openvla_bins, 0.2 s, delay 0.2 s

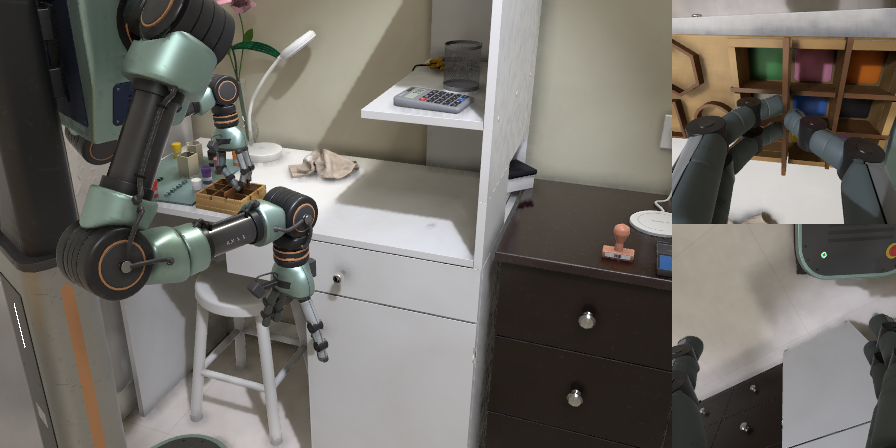R -70 192 1229, 2 90 43, -64 -32 70, 126, tips 0 -75 146, 12 74 147, -12 74 147. L -244 -100 1744, 12 92 37, -88 -8 47, 0, tips 0 8 144, 12 -7 146, -12 -6 146. Base. Camera 1462, -2 -90 -43

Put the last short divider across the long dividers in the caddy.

128 128 128 128 128 128 255 128 128 128 128 128 128 128 128 128 128 130 129 128 128 128 0 128 128 128 128 128 128 128 128 128 128 128 128
